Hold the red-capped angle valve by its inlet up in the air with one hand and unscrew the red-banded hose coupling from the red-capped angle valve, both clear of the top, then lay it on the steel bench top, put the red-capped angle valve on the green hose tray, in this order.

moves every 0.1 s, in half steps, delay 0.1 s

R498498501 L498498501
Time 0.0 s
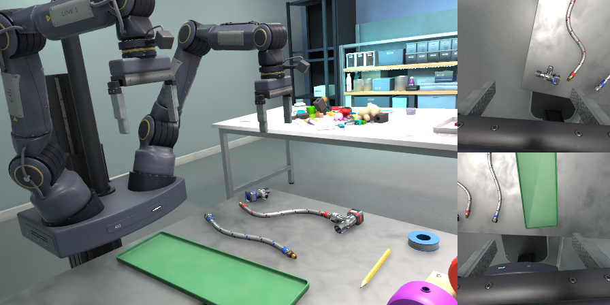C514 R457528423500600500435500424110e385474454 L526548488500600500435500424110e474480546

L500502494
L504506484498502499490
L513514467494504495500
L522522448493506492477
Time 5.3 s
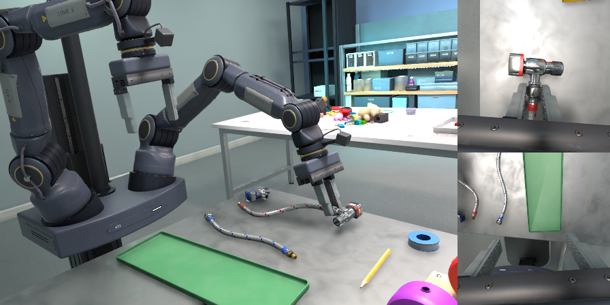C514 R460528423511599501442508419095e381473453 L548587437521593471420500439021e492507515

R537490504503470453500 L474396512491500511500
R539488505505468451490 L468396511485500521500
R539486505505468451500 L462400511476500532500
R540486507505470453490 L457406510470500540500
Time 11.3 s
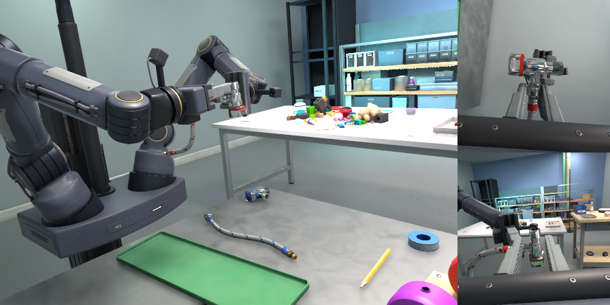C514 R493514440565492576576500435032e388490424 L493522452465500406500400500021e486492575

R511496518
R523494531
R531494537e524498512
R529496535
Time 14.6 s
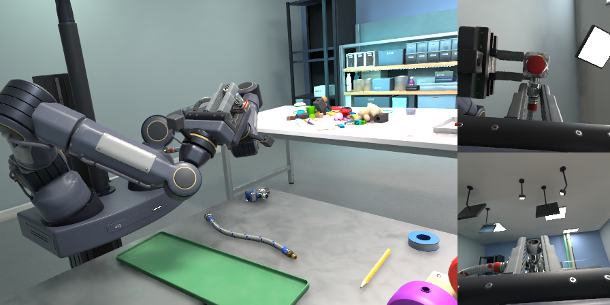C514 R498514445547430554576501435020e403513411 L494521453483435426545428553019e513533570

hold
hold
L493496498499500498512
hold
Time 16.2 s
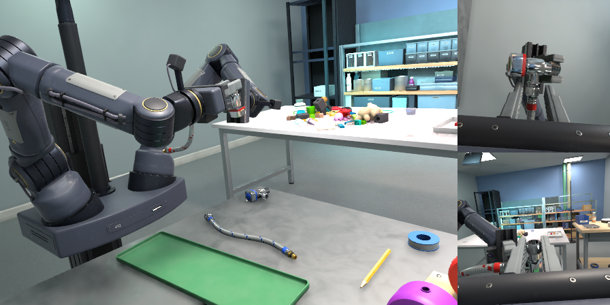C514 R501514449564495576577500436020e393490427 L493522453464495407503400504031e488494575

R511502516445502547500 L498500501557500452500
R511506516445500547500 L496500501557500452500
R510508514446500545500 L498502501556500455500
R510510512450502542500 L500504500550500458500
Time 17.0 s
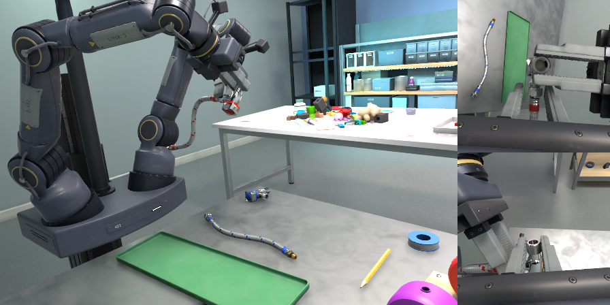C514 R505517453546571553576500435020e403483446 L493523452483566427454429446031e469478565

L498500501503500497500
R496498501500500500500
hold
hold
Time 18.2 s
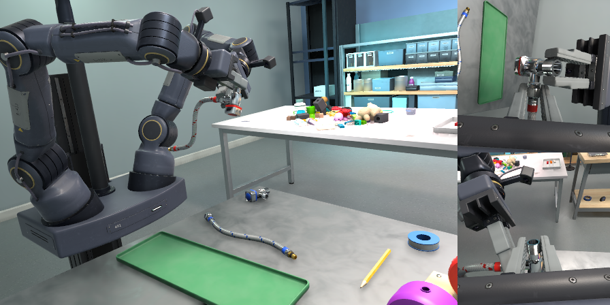C514 R503515451561533572576500436020e394484436 L493522452467532411478406474019e475482570

R485492484555500453500 L499494502445498547500
R485494485557500452500 L497494505443498548500
R485496484557500452500 L497492505443498548500
R485498484555500453500 L497492505443500548500
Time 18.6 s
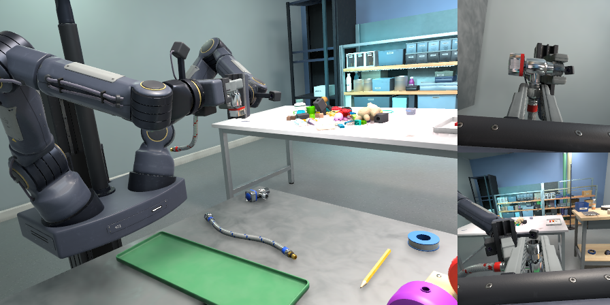C514 R500513449563482575577500436020e393493423 L493521452466483408512402514019e493500576

R487500483555502453500 L495492506444500545500
R487502485550502458500e545578454 L495492504450500542500
R490504486544502464500 L494492502458500535500
R493502492532502472500 L494494502467502524500
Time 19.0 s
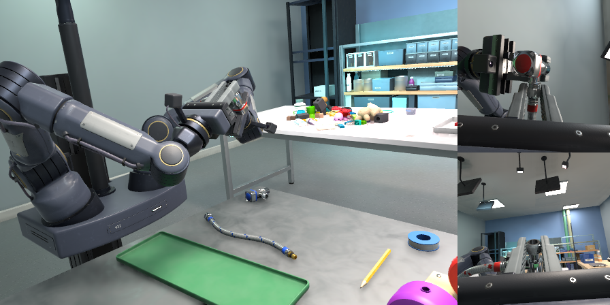C514 R498514446552440561576501436020e400508413 L493520453479443420540421546019e510526573

R496502495520502482500 L494496502479502514500
R497500497
hold
L492496500
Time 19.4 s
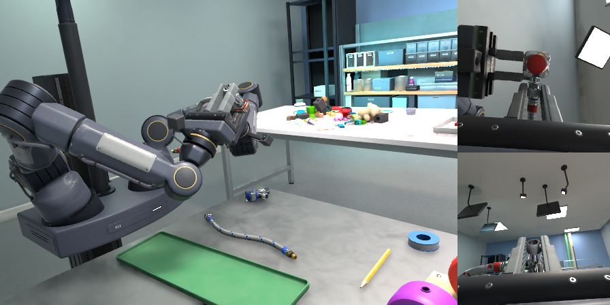C514 R497514445547431555576500435020e403513411 L493520453483435426545428553019e512533570

hold
hold
hold
L492496500499502498512
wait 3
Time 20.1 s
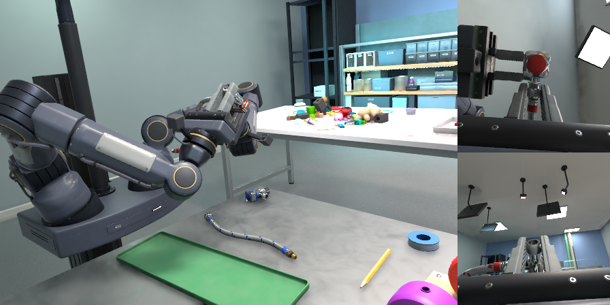C514 R497514445547431555576500435020e403513411 L493520453483435426545428553019e512533570

hold
R498498501502500499500
hold
R499496502495500504500 L498500501505500494500
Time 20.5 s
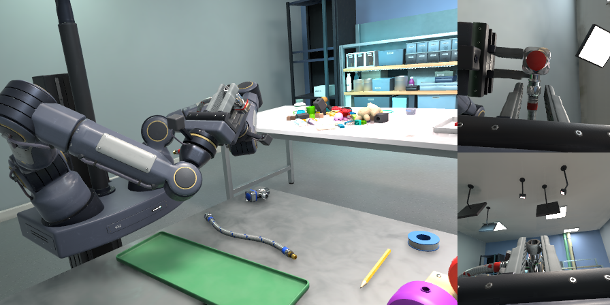C514 R498514445547431555576500435020e403513411 L492520453482435426545428553031e512533570

R499496504488500510500 L498500501514500490500
R500494508477500521500 L496502501525500480500
R503494512465498531500 L496502501537500469500
R506492513455498538500 L496502501545500460500
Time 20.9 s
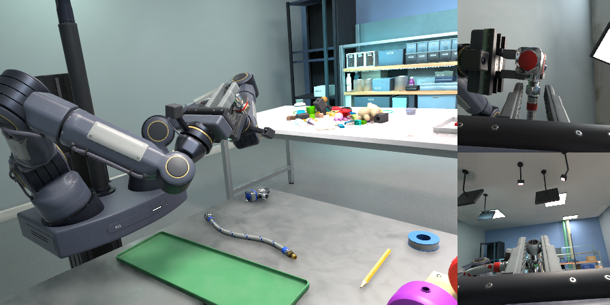C514 R499514446555448565576500435020e398505414 L492520453474451417534415540031e507520574

R508494514448500544500 L498504501552500456500
R510496514444502545500 L498504499556500455500
R510498514444500545500 L498502499556500455500
R510500514447500547500 L498502499556500455500
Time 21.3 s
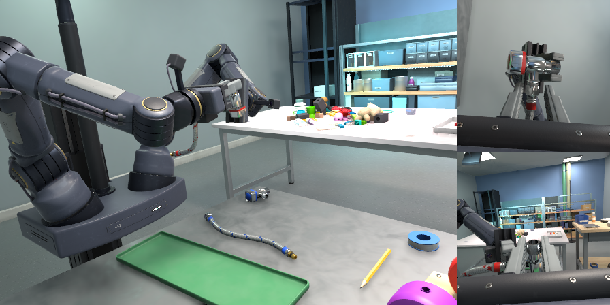C514 R501514449564496577577500436020e392490426 L492521453465496407503400503031e487493575

R510504514447502547500 L500504500555500453500
R511506516445502547500 L498502501555502453500
R510508514446502545500 L500504500554500455500
R508510512452500541500e546488559 L500504500550498458500
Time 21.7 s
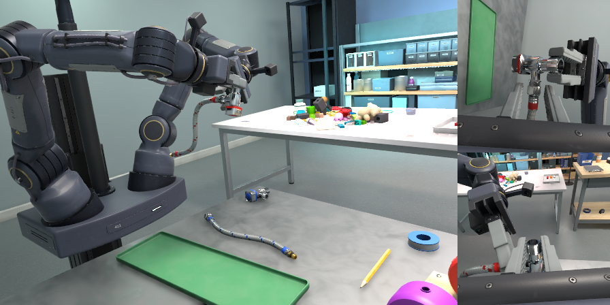C514 R504515452558546568576500435020e396483438 L492522452471543414470411466031e472481570

R505512511459500537500e551496554 L500504500544498464500
R503508510470500527500e540502538 L501502502532500474500
R502506506480500516500e527506521 L501502502520500484470
R499502502492500507500 L498502501510500491500
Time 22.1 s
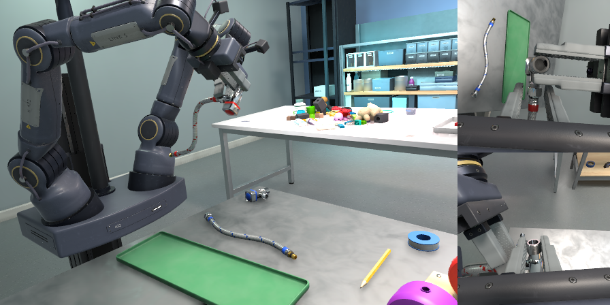C514 R505517453546571554576500435020e404483447 L493523453482566427454429446031e469478565

hold
hold
R496498501500500500500
hold
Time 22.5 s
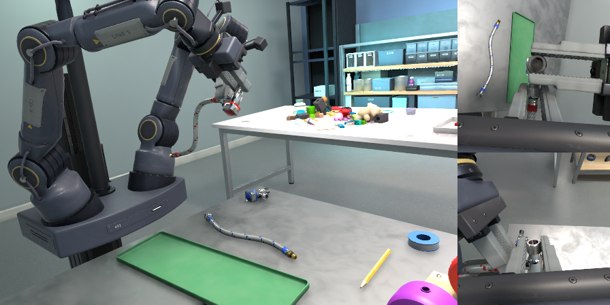C514 R505517453546572553576500435020e404483447 L493523452483568428453431445019e469478565

L499498502498500501500
R496496499505500496500 L499498502495500506500
R495494497512500490500 L498498501489500512500
R492490494524500481500 L496496501476500519500
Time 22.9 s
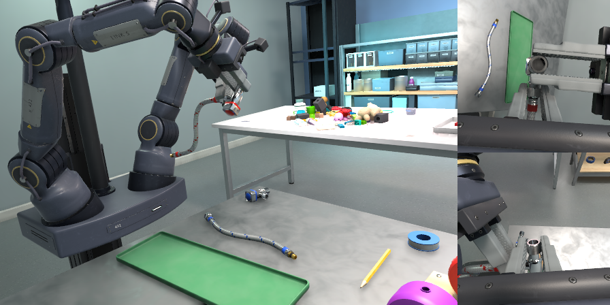C514 R505517453548568555576500435020e402483446 L493523452481564426456427449019e469478566

R490486493535498471500 L496494501465500529500
R487486489547498461500 L494494502455500538500
R485486485554500455500 L496494501449498546500
R485488484555500453500 L498494501445498547500e568552532
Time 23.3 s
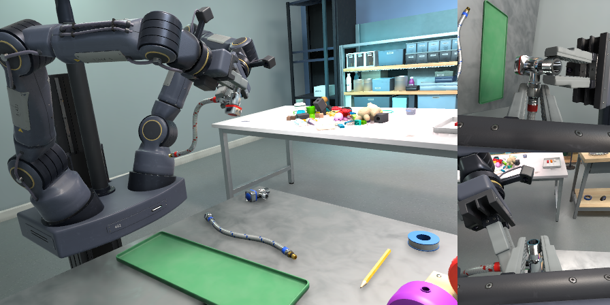C514 R503515451561534572576501435020e394484435 L492522452467532411478406474019e475482571

R485490484555500453500 L499494502443498548500
R485494485557500452500e503548437 L499494504441498548500
R485496484557500452500e516556439 L497492505443500548500
R485498484557500452500 L495492506443500548500
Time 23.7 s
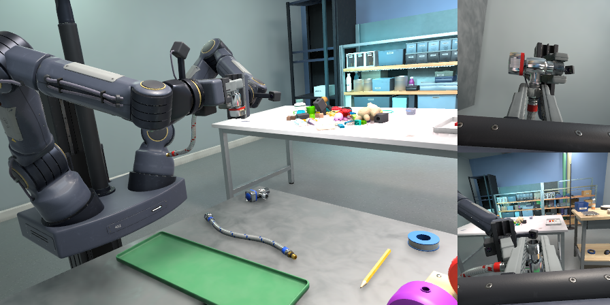C514 R500513449563482575576500436020e393493423 L492521453466483408512402513019e494500576

R485500484556500455500 L495492506445500547500
R487502485550502458500 L495492504450500542500
R490502486543502463500 L495492504456500536500
R493502490532502472500 L494494502468502526500
